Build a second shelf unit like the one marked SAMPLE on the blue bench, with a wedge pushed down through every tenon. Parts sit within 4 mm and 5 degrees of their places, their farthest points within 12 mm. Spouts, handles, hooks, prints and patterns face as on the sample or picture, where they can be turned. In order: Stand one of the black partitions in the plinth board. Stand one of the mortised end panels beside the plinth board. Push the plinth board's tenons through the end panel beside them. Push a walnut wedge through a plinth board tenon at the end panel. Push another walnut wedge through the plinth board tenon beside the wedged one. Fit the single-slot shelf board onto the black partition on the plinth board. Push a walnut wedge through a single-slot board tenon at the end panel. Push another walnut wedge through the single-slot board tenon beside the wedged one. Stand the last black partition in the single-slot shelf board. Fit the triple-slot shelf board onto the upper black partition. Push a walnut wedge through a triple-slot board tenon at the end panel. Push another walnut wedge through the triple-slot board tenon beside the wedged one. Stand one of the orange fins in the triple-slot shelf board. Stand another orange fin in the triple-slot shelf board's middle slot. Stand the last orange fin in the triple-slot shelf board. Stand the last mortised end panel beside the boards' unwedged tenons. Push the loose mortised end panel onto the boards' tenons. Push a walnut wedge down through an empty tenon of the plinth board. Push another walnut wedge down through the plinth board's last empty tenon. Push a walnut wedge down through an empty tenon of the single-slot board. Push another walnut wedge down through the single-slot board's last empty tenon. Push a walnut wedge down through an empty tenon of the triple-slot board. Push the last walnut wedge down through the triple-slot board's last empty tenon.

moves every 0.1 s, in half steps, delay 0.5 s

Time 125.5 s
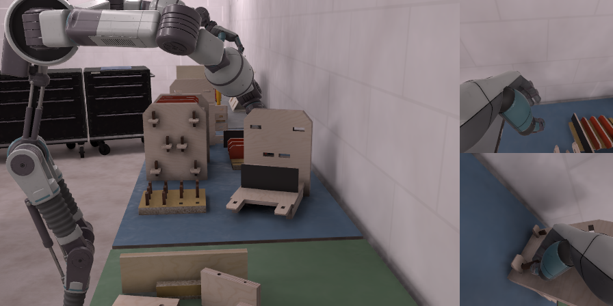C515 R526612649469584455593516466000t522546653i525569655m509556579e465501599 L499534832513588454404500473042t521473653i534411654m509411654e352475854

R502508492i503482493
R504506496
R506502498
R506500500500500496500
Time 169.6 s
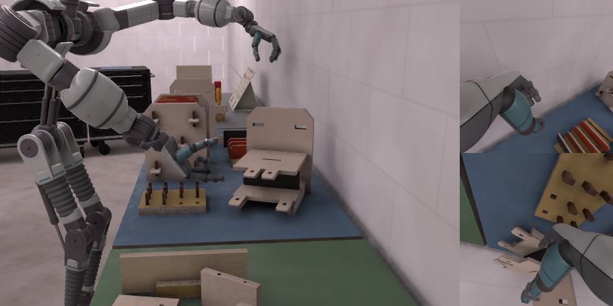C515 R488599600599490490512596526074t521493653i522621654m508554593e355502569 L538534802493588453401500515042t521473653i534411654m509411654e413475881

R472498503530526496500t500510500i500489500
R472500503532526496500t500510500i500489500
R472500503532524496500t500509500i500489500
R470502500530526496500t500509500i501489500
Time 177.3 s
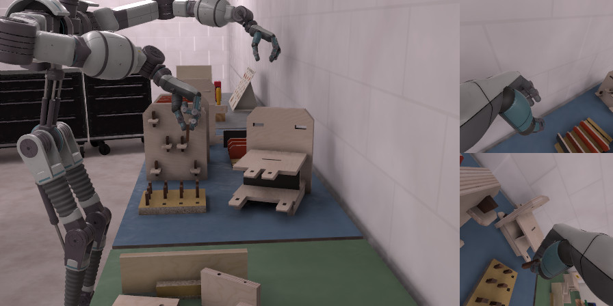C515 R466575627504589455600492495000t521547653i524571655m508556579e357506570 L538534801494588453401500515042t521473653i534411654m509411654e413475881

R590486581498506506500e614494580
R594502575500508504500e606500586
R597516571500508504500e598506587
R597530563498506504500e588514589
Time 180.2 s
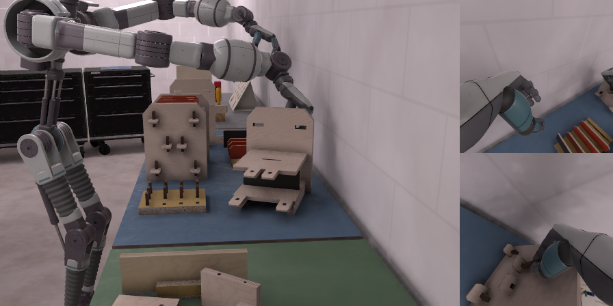C515 R552589648469584455592516465000t521547653i524571655m508556579e438516646 L538534802494588453401501515042t521473653i534411654m509411654e413475881

R508502498
R504502498500500496500
R500500500498500492500
R492500500495500484500
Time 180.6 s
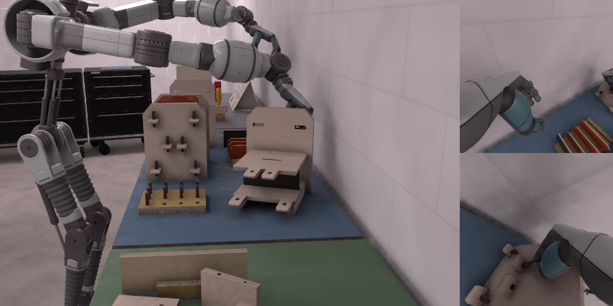C515 R552590646470585457592515464000t522547653i524571655m508556579e437516645 L538534801494588453401501515042t521473653i534411654m509411654e413475881

R488500503491500476500
R482502503491500472500
R480504505493500474500
R482506505493500476500
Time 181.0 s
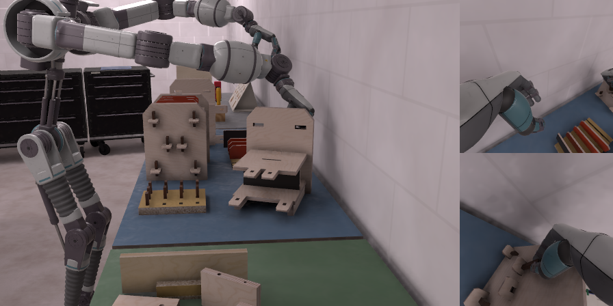C515 R553591646471585457592513464000t521547653i524571655m508556579e438516646 L538534802494588453401500515042t521473653i534411654m509411654e413475881

R484510505493500480500
R490514503497500488500
R494516500498500494500
R498518498e502502500
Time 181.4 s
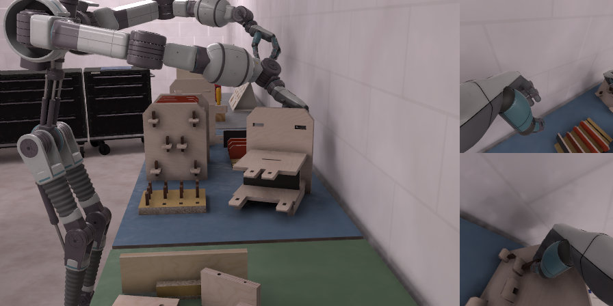C515 R551591647485586452593496463000t521547653i524571655m508556579e434517636 L538534801494588453401501515042t521473653i534411654m509411654e413475881

R500518498
R502508498
R500498498
R500496498
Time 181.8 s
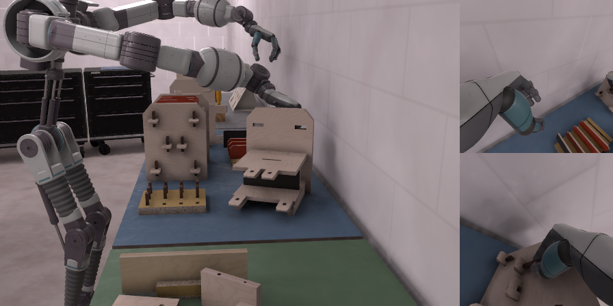C515 R549591648496586449592483464000t521547653i524571655m508556579e430518630 L538534802494588453401501515042t521473653i534411654m509411654e413475881

hold
Rt506517494
hold
hold
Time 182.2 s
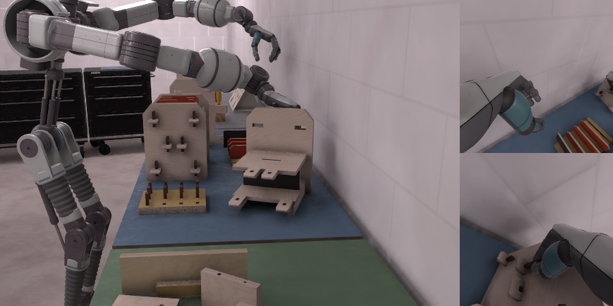C515 R549592648496586449592482464000t520548653i524571655m508556579e430517629 L538535802494588453401500515042t521473653i534411654m509411654e413475881

Rt502509497i501491497
Rt499500500i500499500
Ri500501500
Rt501500500
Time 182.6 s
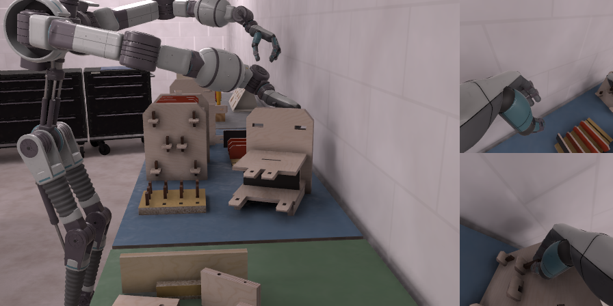C515 R549592647496586449592483464000t521548653i524571655m508556579e430517629 L538534801494588453401501515042t521473653i534411654m509411654e413475881

Rt501500500i500501500
Rt501499500
Rt500497499i499503499
hold
Ri500502500
Rt501498500m500498504
R500492500t501498501m500497506
R500478502m500501507
R500466502500500502500t501502500i500497500m500501511
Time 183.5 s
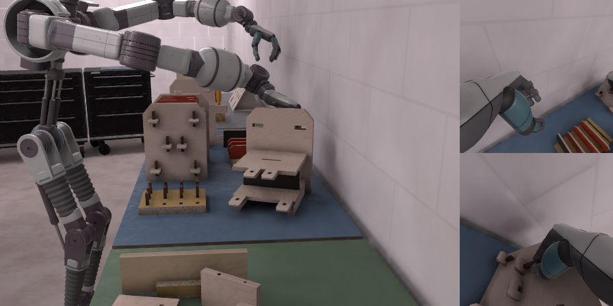C515 R549591647496586449592483464000t520544653i524574655m508556579e430517629 L538534801494588453401501515042t521473653i534411654m509411654e413475881

R500466504500498504500t500505500i500496500
R500476504500498506500t500505500i500495500
R500490502500498506500t500504500i501495500m500500501
R502498500500500504500t500504500i500495500
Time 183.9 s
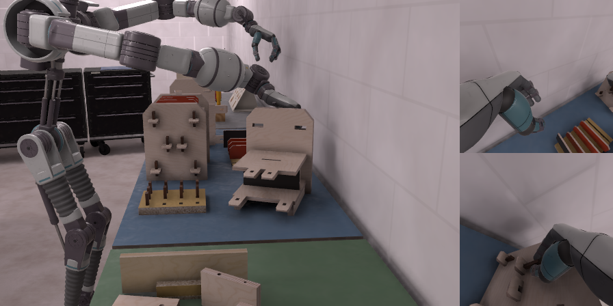C515 R549591647496586449592483464003t521542653i524576655m509554582e430517629 L538534802494588453401501515042t521473653i534411654m509411654e413475881

Rt500504500i501495500
Rt500504500i501495500
Rt500501499i500498499
R500504500t501507498i501492498m500500498
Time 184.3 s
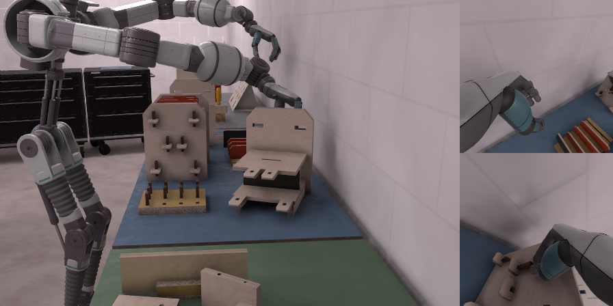C515 R549585648495586449592485465000t521545653i524572655m509554593e430514628 L538534802494588453401501515042t521473653i534411654m509411654e413475881

R500512498t501513496i502487495m500499496
R500518496t501507499i501496499
R500520492t501505499i501497499m500500496
R500522492500500502500t501507498i501494498m500500496e500504502
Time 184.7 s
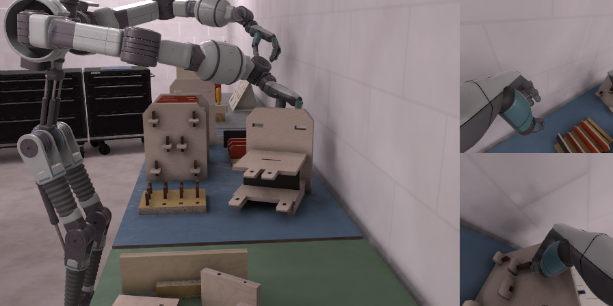C515 R549585648493585449593486465000t521549653i525567656m509554593e430514629 L538534801494588453401500515042t521473653i534411654m509411654e413475881

R498532494t501506499i501495499m500501497e502508502
R498542494t501511497i501491497e500514502
R496550494t501510498i501493498
R497550490
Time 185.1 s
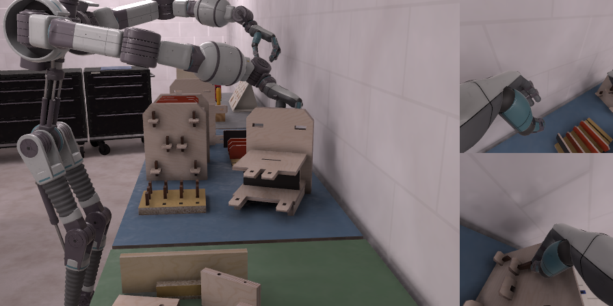C515 R549586648493585449593486465000t521550653i525565655m509554589e430515629 L538534802494588453401501515042t521473653i534411654m509411654e413475881

R495550488m500500501
R495550486
hold
hold
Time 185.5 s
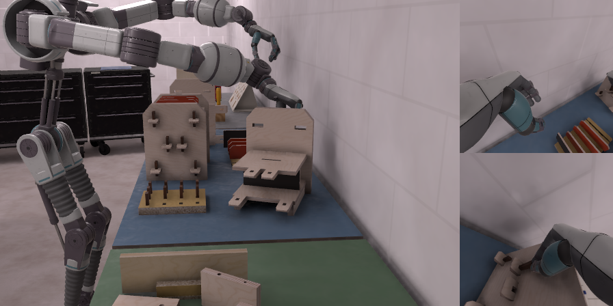C515 R549588648494585448593486465000t521550654i525565655m509554586e431515630 L537535802494588453401501514042t521473653i534411654m509411654e413475881

hold
R495546476
hold
hold
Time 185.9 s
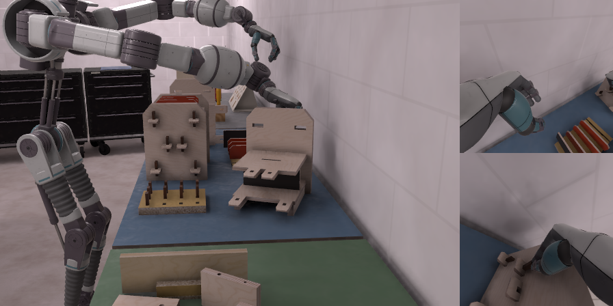C515 R549590650495585448593485466000t520551654i525566655m509555586e431517631 L537534802494588453401501514042t521473653i534411654m509411654e413475881

R497528486500500504500
R498510496500500502500
R498498496
R498488494
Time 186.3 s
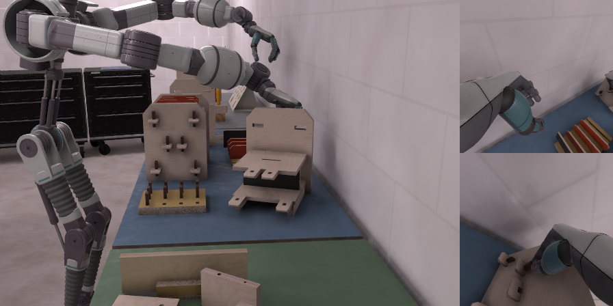C515 R549590650495585448593485466000t520551654i525566655m509555586e431517631 L537535802494588453401501515042t521473653i534411654m509411654e413475881

R498488496500500500500
Rt501501499i500499500m500500502
R498500502m500500504
Rm500500504
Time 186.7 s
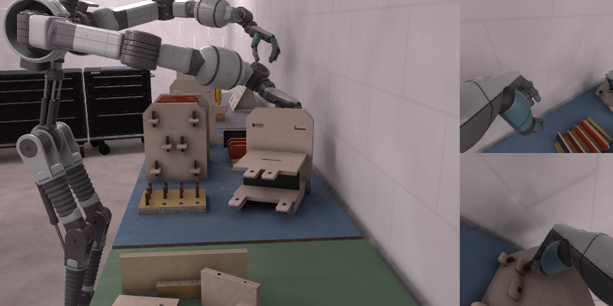C515 R549590650496585448593484466000t520551654i525566655m509555586e431517630 L538535802493588453401500515042t521473653i534411654m509411654e413475881

Rm500500504
Rt501505499i501497499m500500502
Ri501496499
Rt501504499i500498499m500500499
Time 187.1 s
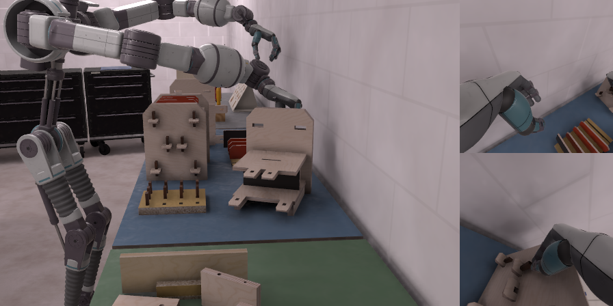C515 R549587649496585448593484466000t520550654i525566655m509554588e430516629 L538533801494588453401501515042t521473653i534411654m509411654e413475881

Rt501503499i499500500m500499500
R498510502t501502499m500500501
Ri500501500
R498510500t501503499i501499500
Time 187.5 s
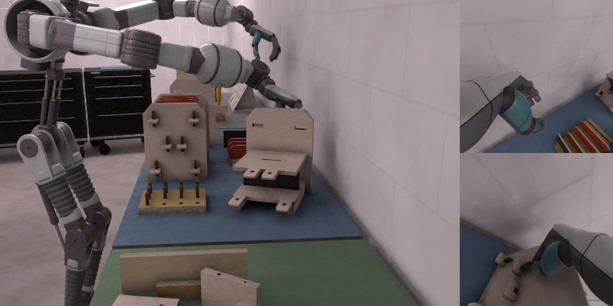C515 R549587649496585448593484466000t521549654i525565655m508554592e430515629 L538534801494588453401501515042t521473653i534411654m509411654e412475881

hold
hold
Rt501504499i500498499m500500499
hold
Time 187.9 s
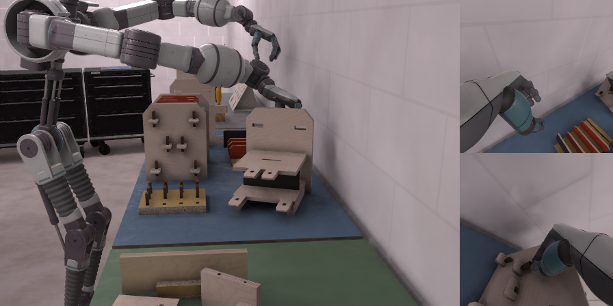C515 R549588650496585448593484466000t521549654i525566655m508554592e430516629 L538534802494588453401501515042t521473653i534411654m509411654e413475881

hold
Rt500502499i499502500
hold
Ri500503501m500500501
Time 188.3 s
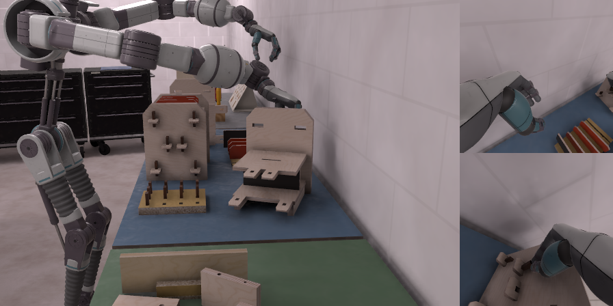C515 R549588650496585448593484466000t521549654i526566656m508554593e430516629 L538534801494588453401501515042t521473653i534411654m509411654e413475881

Ri500502500
Rt501504499
Rt501505499i501498499m500500498
Rt501503499i500501500m500500498
Rm500500499
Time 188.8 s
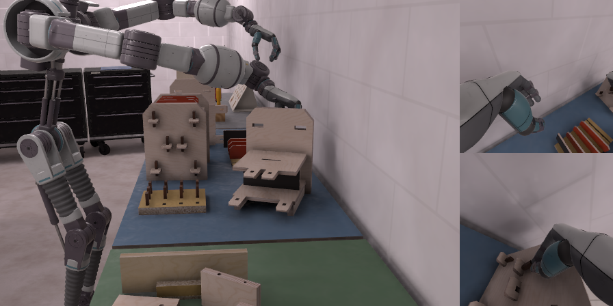C515 R549588650496585448593484466000t520547654i525563655m508554592e430516629 L538534801494588453401501515042t521473653i534411654m509411654e413475881

Ri500503501
Rm500500501
Ri500502500
Rt500505499i500498499m500500499
Rm500500496
Rt501503499i500501500m500500497
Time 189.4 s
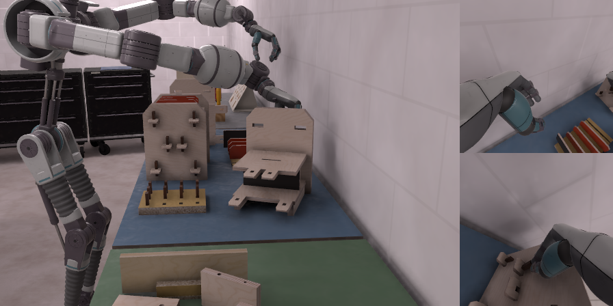C515 R549588650495585448593484466000t520547654i526563655m509554591e430516629 L538534801494588453401501515042t521473653i534411654m509411654e413475881

Rt501503499i500503501m500499500
Rm500500502
Ri500502500m500500502
Rt500504499i500498499m500501500
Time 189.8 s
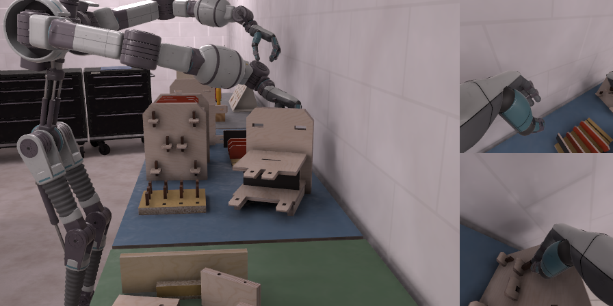C515 R549588650495585448593484466000t521548653i526564655m508554591e430516629 L538534801494588453401501515042t521473653i534411654m509411654e413475881

Rm500500498
Rt500502499i499502500
Ri500503500m500499500
Rm500500502
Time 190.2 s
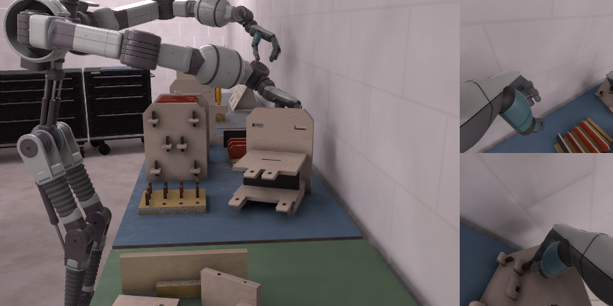C515 R549588650495585448593484466000t521548653i526565655m509554590e430516629 L538534801494588453401501515042t521473653i534411654m509411654e413475881

Rt501504499i500502500
Rm500501500
Rm500500499
hold
hold
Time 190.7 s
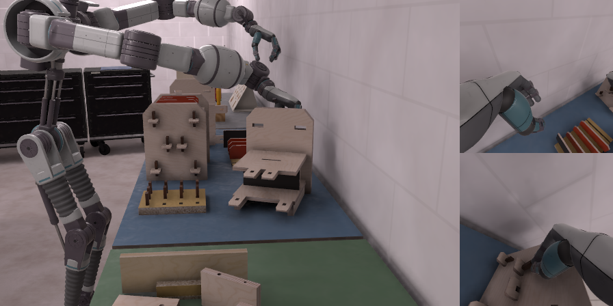C515 R549589650495585448593484466000t520547653i526563655m509554590e430516629 L538534801494588453401501515042t521473653i534411654m509411654e413475881

Ri500503500
Rt500503499
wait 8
Rm500500499
hold
hold
hold
hold
hold
Rt500502499i500503501
hold
Rt500503499i500503500
R500500502t501506498i501498499m500500499
R507502512500502502500t502511496i502491496m500500497e509494518
R515508525502504504500t501506498i501498499m500500496
R513516523t500502499i499503500m500500496
R505526510i499504501m500501497
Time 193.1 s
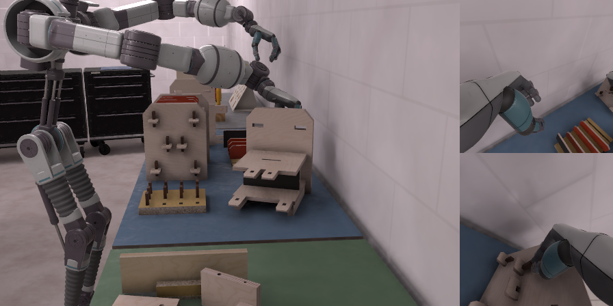C515 R549589650495585448593484466000t520548652i526565655m509554588e430516629 L538534801494588453401501515042t521473653i534411654m509411654e413475881

R498520494m500500499
R497506488m500500501
R497498484i500503500
R495498488t501502499i500503500
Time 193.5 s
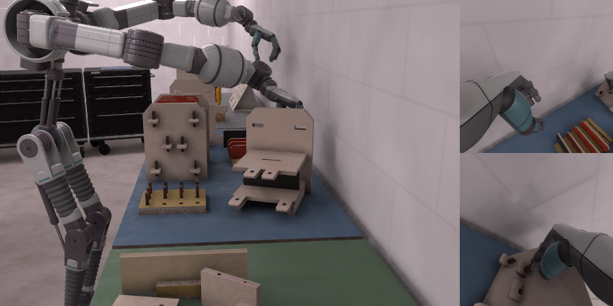C515 R551589653493586449593486465000t520548652i528562654m509554585e432516633 L538534801494588453401501515042t521473653i534411654m509411654e413475881

R497500490t501506499i500498499m500500501
R498500492t502510498i501496498m500500499
R498500494t502509498i500497498m500501497
R498498496t502511498i500495498m500500496
